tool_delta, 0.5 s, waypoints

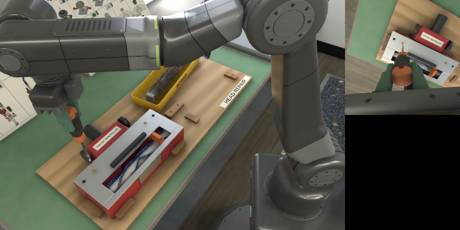R -232 446 401, 0 100 0, 12 0 99, 31. Base. Camera 1600, -3 74 67, 100 3 0

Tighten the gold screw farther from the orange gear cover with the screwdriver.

R500500513500500500491 B500500500
